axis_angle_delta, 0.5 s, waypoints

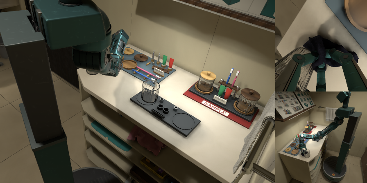R 329 484 27, -20 9 -98, 56 -81 -18, 4, tips 0 -8 154, 10 6 151, -10 6 152. Base. Camera -155 -635 821, 44 64 -63, 86 -51 8

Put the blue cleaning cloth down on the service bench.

position: 4.1 -2.7 0.9; rotation: 0.19 -0.35 -0.92 12.3; gripper: 3.7; thumb: 0.0 3.4 -2.5; index: -3.3 -1.9 -3.0; middle: 3.4 -2.0 -3.1
base: 0.0 0.0 0.0
